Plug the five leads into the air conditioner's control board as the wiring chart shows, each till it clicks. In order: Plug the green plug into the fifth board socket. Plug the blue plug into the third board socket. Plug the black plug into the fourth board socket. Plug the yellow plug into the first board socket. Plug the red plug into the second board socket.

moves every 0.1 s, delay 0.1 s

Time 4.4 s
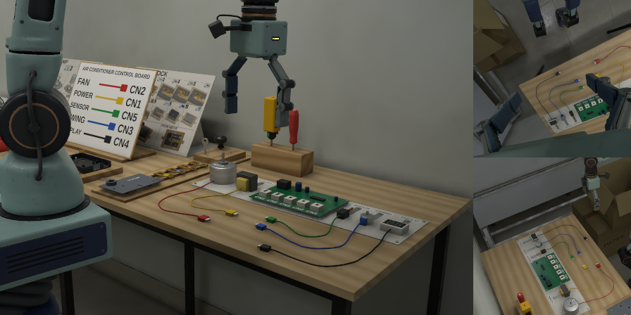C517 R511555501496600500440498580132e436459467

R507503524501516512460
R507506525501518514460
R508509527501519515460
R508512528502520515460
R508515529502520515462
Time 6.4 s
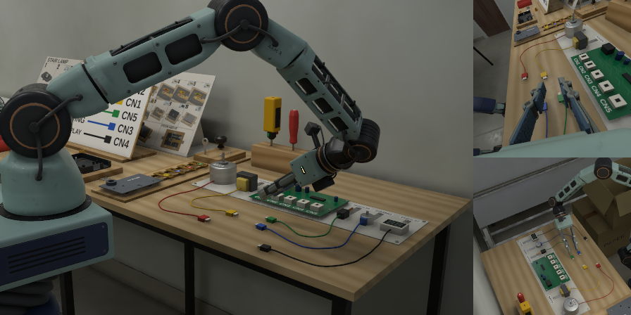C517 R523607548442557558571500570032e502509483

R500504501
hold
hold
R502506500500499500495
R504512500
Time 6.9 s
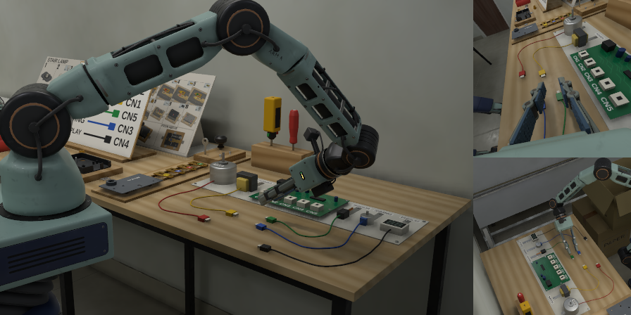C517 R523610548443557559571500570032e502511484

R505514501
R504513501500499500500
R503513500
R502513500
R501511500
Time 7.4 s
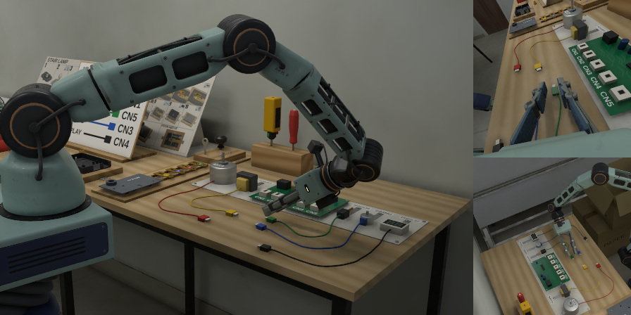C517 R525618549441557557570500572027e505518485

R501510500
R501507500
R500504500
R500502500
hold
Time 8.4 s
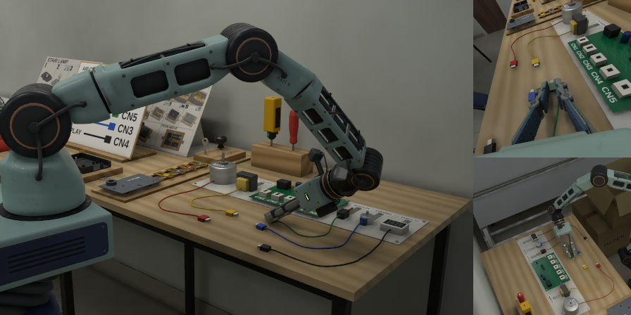C517 R526622549442557558570500571015e506522485

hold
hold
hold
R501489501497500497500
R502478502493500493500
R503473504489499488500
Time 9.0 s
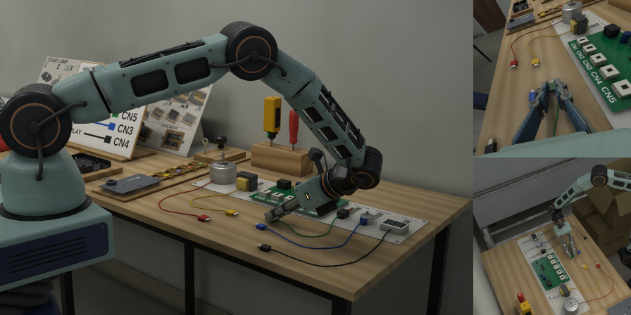C517 R526621549442558557570500571015e505519485

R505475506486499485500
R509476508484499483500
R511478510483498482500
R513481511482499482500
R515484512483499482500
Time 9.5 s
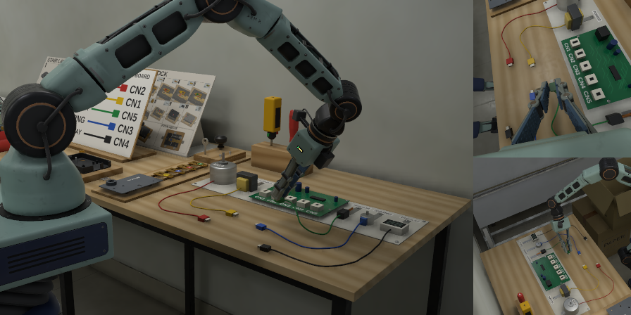C517 R530607552463585537569498573015e490498496

R516487512483499482500
R517491512483499482500
R517496513483499481500
R517499513483499481500
R516503513483499481500
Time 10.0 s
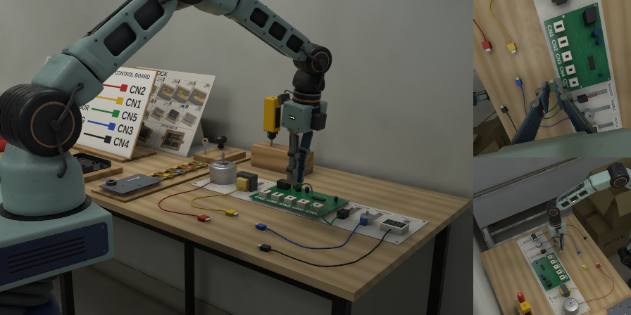C517 R539601559495600506567499575014e474493513

R515506513482499481500
R513510512482499481500
R511513511483499481500
R508515509484499483500
R506517508486499485500
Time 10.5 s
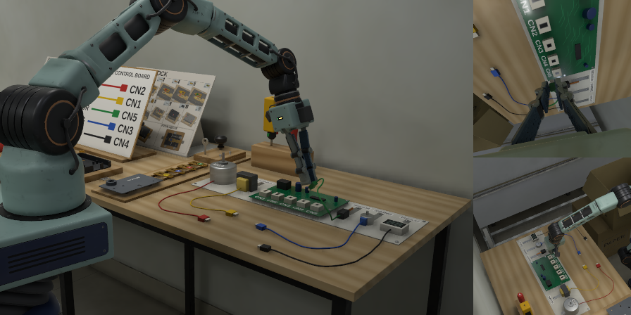C517 R546604565529592475565499576014e461506532

R505519505491499489500
R503518502495499494500
R502511500
R500505501
R500501500500500500500
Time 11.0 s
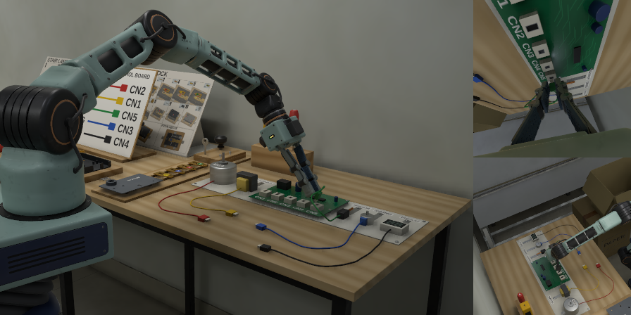C517 R549612568545581463564500577014e456520541

hold
hold
R499499500
R498491499503500503500
R497483497506501507500
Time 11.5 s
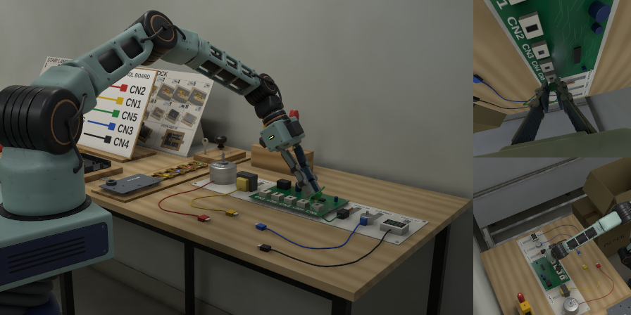C517 R548612568544582463564500577014e456520542

R496481494509501510500
R495484492511501512500
R493487492512501514500
R491489491513501514500
R490492490513501514500
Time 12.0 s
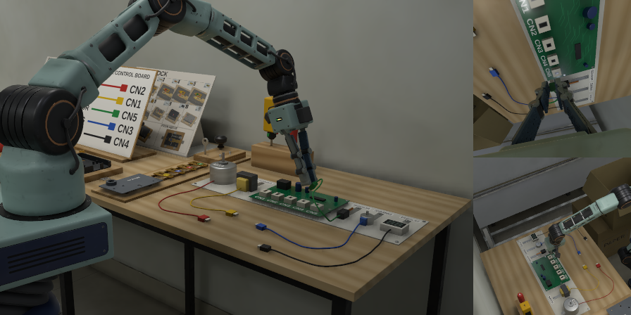C517 R545603564525595479565499576014e462505531

R488494490512501514500
R487497490512501514500
R486499490512501514500
R485501489512501514500
R485503489513501514500
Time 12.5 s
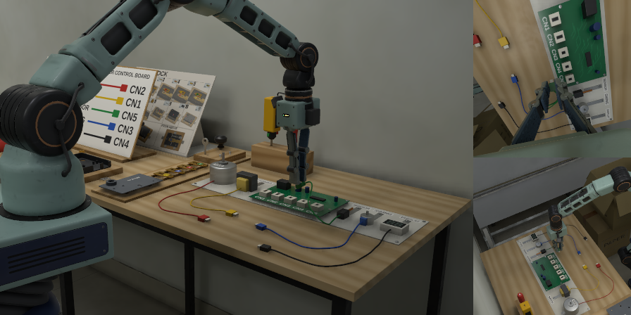C517 R538601559500600502567499574014e470493516

R486506489513501514500
R486508490512501514500
R486511491512501514500
R487513490513501514500
R489516490513501514500
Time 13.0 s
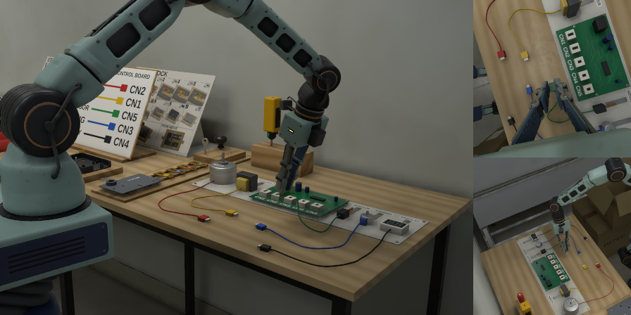C517 R530605554475593526569499573014e481492503

R490519491512501513500
R491521494509501510500
R492522495506501507500
R494520497503500504500
R497515498
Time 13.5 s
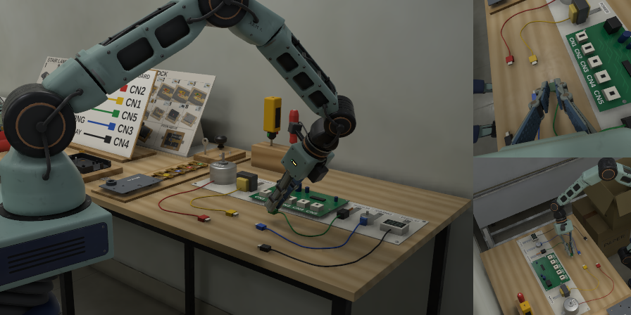C517 R525616550458581541570500571014e493501494

R499510499
R500507500500500500517
R500504500
hold
hold
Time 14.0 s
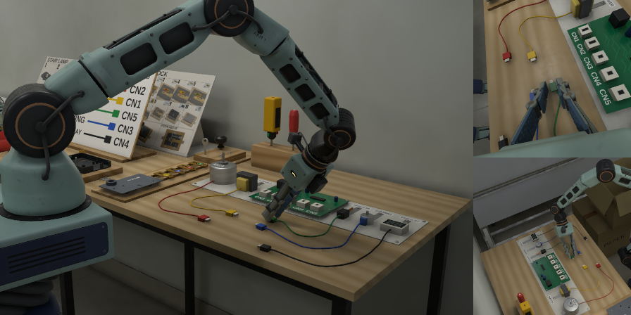C517 R525620550457580542570500572028e495504494

hold
hold
R501501500504498504495
R502502499508496509500
R503503498509495511500
R502502499510494511500
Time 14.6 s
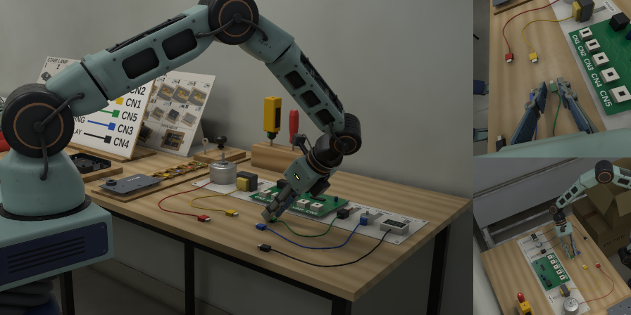C517 R525620549451575545568500574027e499509492

R501502499510494511500
R502503499509495510500
R501503500505498506500
R500503500502500502500
hold
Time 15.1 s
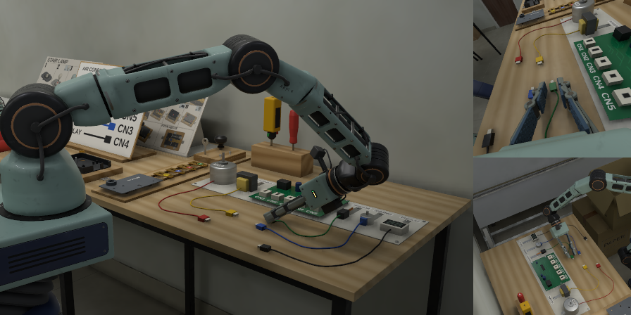C517 R526621549435558549561501579026e507528488

hold
R500500500
R500500500500500500473
hold
hold
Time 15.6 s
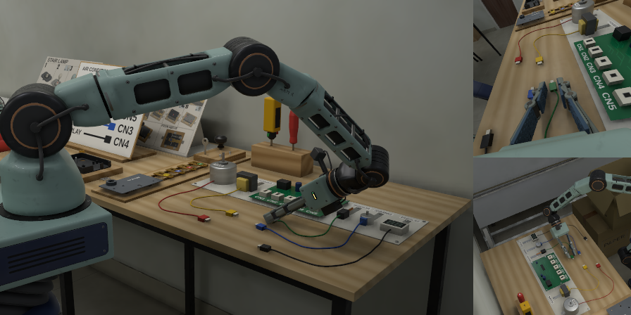C517 R526622549435557550561500579023e507528488

hold
hold
hold
hold
hold
R501489501497500496500
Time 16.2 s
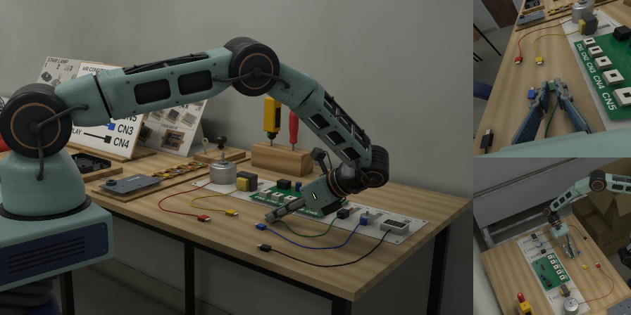C517 R526622549435557550561500579015e507528488

R502478502494500492500
R503474503490500487500
R505475505486500484500
R508475508484500483500
R511477509484500481500
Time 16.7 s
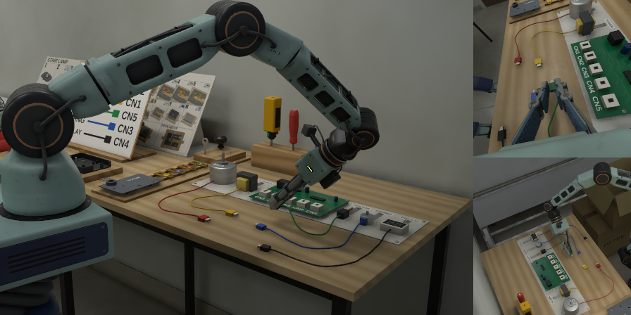C517 R528612551447574541561500579015e499510492

R514481509484501481500
R515484510484501481500
R516489512484500481500
R517492513484500480500
R517495513484501480500
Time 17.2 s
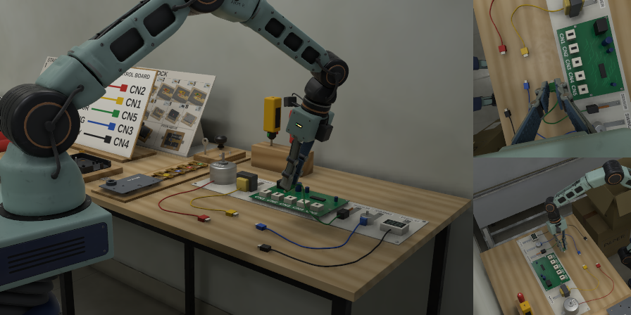C517 R535602556478596515562502578015e482495506

R517498513484501481500
R517503513484500480500
R515507512484500480500
R513509512484501480500
R512512511484501480500
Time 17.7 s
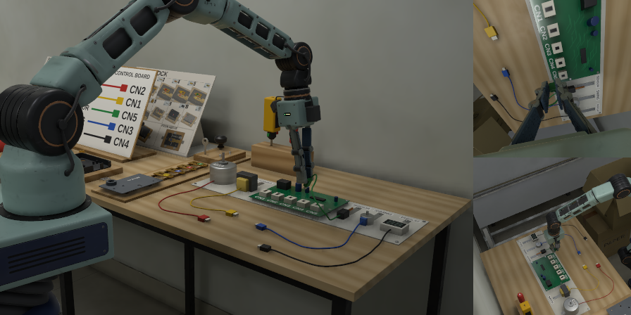C517 R544602563515598486563501577015e468500524

R509515509485500482500
R505517507487500484500
R504518505491500489500
R503518503495500494500
R502513500
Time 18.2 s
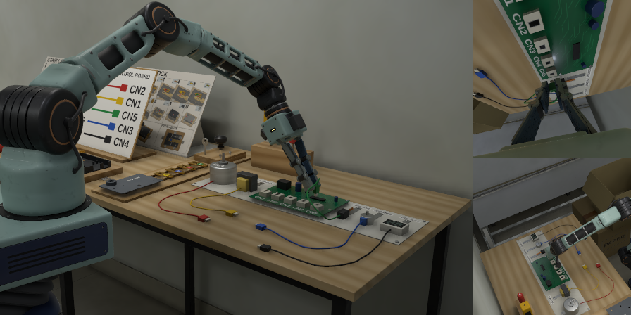C517 R548609567543583463564501577015e457517540

hold
hold
R500500500
hold
R500503500
R500505500
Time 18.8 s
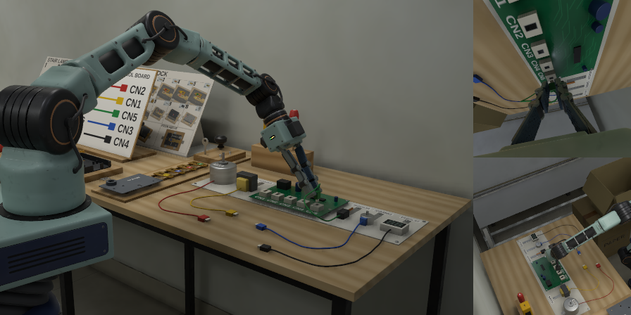C517 R549612568544581462564500576015e457520541

R500507500500499500500
R499507499
R499508499
R499510499
R499510499
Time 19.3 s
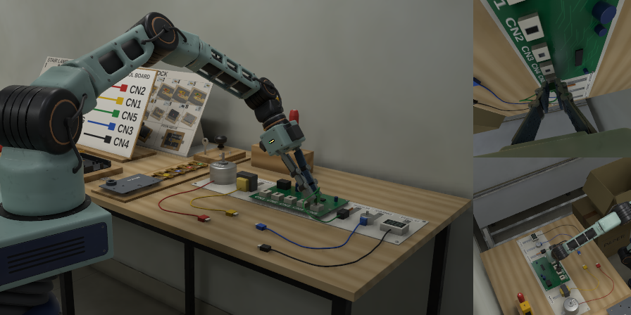C517 R549615568545581463564500577015e457521542

hold
R499508499
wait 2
R499511499
R498514499
R498513499
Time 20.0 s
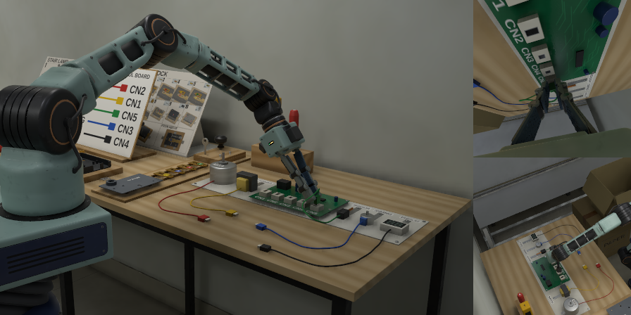C517 R549616568546581463564500577015e457522542

R498512499
hold
R498511499
R499508499
R499504499
R500501499
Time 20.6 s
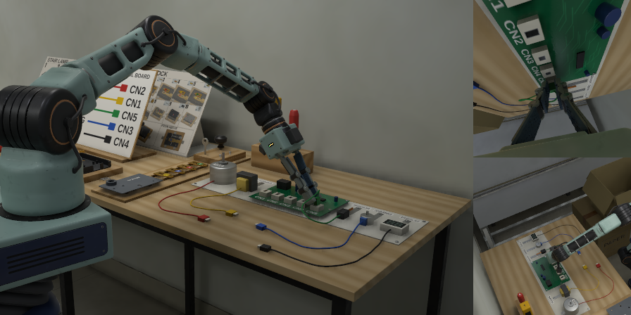C517 R549616568546580462564500577015e457522542

R500499500
hold
hold
R500499500500500500513
hold
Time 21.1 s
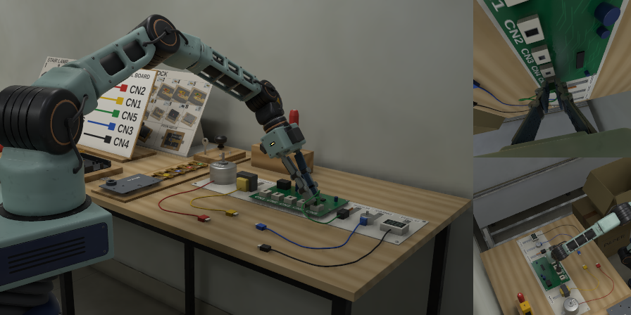C517 R549616567545581463564500577015e457522542

hold
hold
hold
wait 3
R495487501
R491473501502501502500
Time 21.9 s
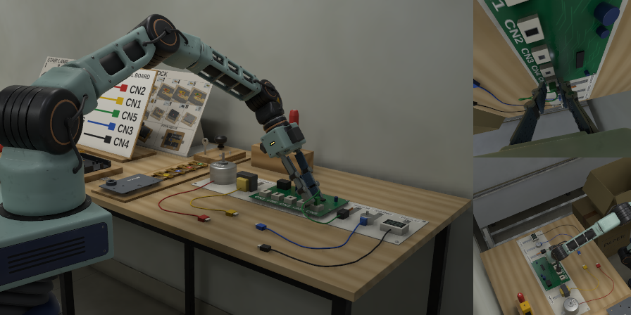C517 R549616568545581463564500577028e457522542

R488467497508501508500
R487471492513501514500
R486474487517502517500
R485479484518502519500
R484485482519502520500
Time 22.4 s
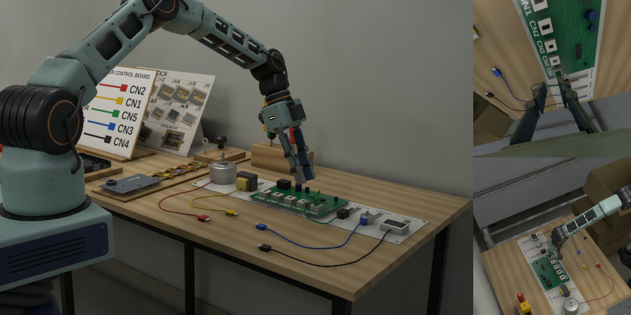C517 R543601565529593477565498576028e459501531

R483489480519502521503
R482493479519502521500
R482498478520502521503
R482503477520502520500
R482506477519502520500
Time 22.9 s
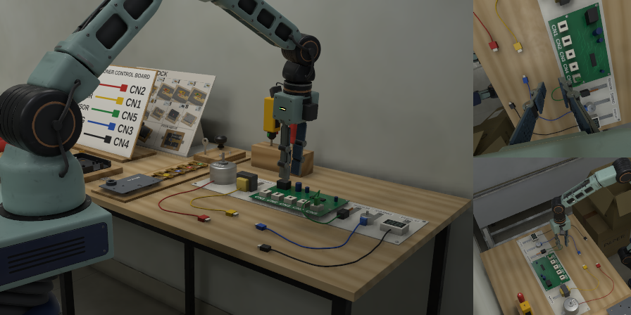C517 R533595554492599512569497572032e471486506

R482510479519502521500
R483515480520502521500
R485519482520502520500
R486522484519502520500
R488526487517501518500
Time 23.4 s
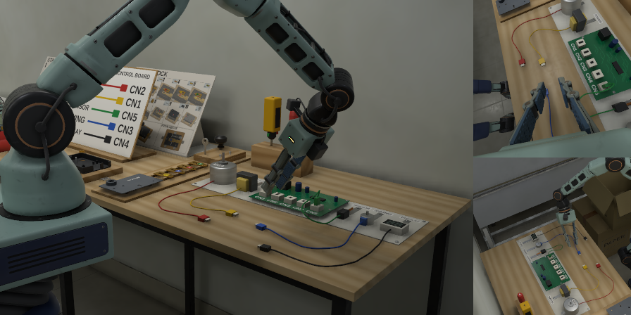C517 R524601543459579546573498569032e488491487

R491529490515501515500
R494528494509501509500
R497524496503501503500
R498514499
hold
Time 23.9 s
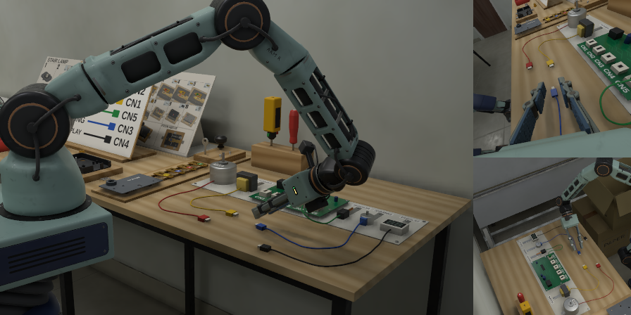C517 R520615538445557561574500567032e503509478

hold
hold
R500505499500499500495
R500510499500498500500
R500511500500498500500
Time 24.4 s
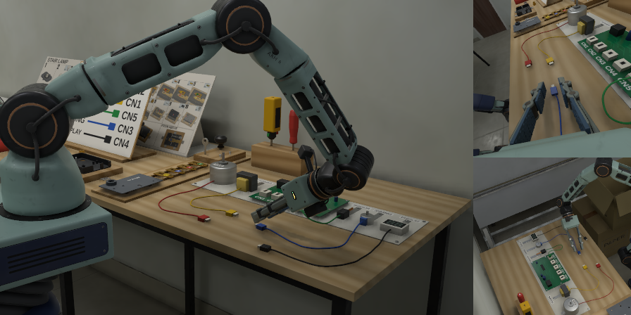C517 R519617538445557561574500567029e503510479

R500509500
R500506500
R500504500
R500502500
hold
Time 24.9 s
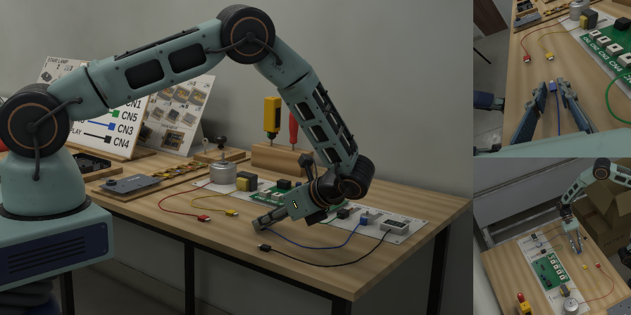C517 R519622538444557560573500569027e505514479

R500500500500500500473
hold
hold
hold
hold
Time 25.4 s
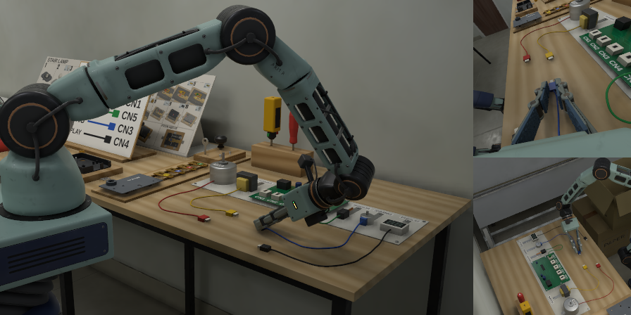C517 R519622538444557560573500569015e505514479

hold
hold
hold
R500489502496499497500
R501478504493499493500
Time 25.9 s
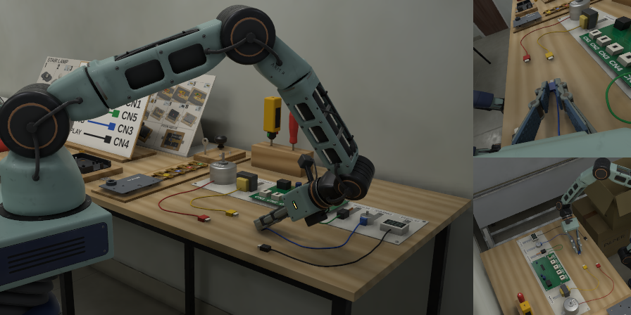C517 R519622538444557560573500569015e505514479

R502473508489499488500
R504474512486499485500
R505476517483498484500
R507478520482498483500
R509481524483498482500
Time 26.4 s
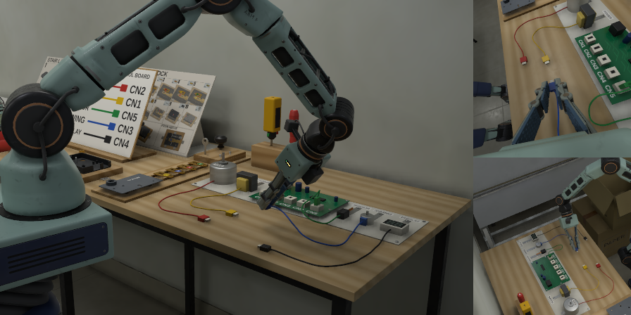C517 R521609543458580544571498570015e489493489

R510484526483499482500
R511488528483499482500
R512491529483499482500
R512495529483499482500
R511499530483498482500
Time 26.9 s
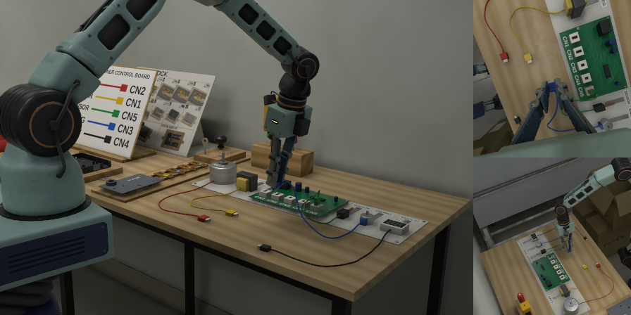C517 R526601557488598514568498573015e470486508

R510504529482498481500
R509506528482499481500
R508510526483499481500
R507513523483498482500
R504515519484498483500
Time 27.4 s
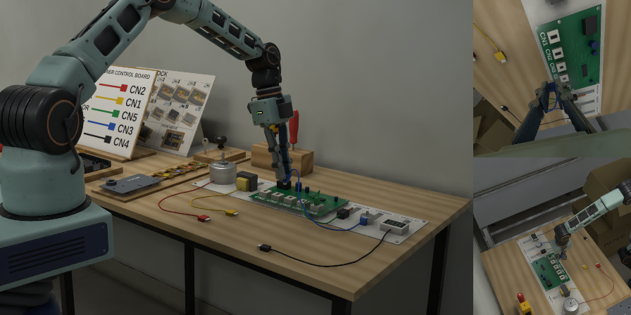C517 R532602573523596482566499575015e456500531

R502516515486498485500
R502518510491499490500
R503518506495500495500
R502512502498500498500
hold
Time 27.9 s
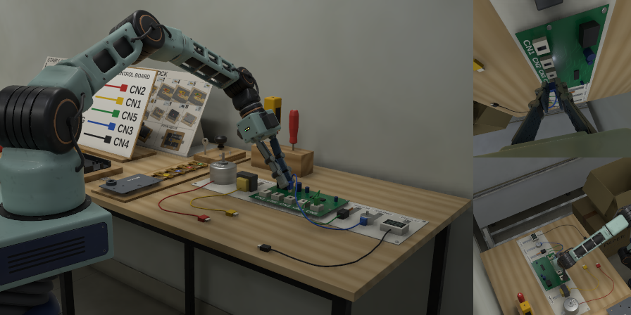C517 R534611580544582463564501577015e449521544

R499500500501499500500
R500500500
hold
hold
R500503500
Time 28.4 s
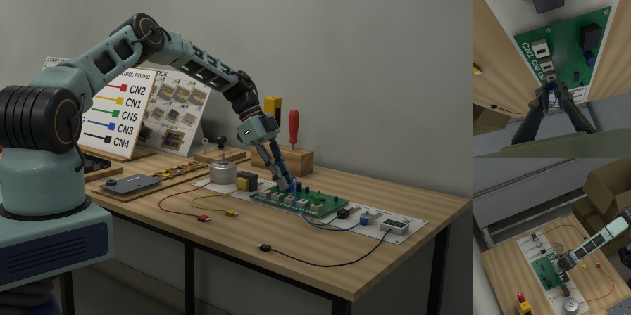C517 R534612580544582463564500577015e449521545

R500505500
R500507500
R500508500
R499509500
R498510499
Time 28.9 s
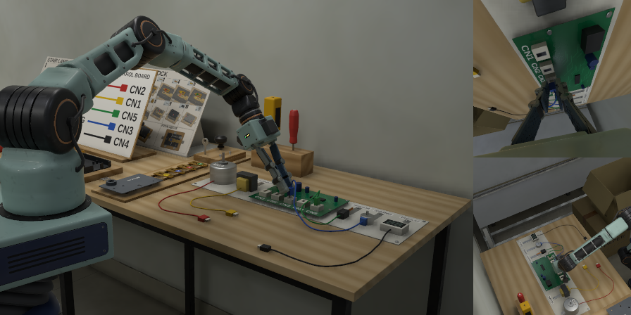C517 R534614580545582463564500577015e449523545

R498510499
hold
hold
R499511499500500502500
R499514499
